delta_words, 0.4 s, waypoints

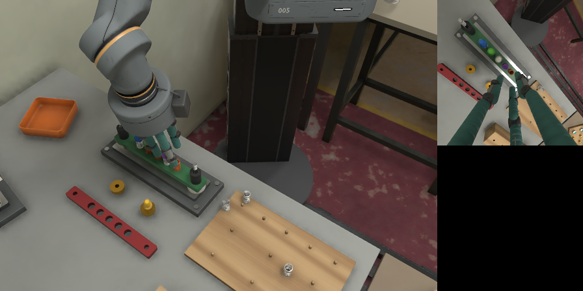R -100 610 489, 12 98 17, 58 -21 79, 33. Base. Camera 737, 0 77 64, 100 0 0

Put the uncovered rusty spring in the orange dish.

R right 5 down 51 away 9 tipaway 0 B500500500
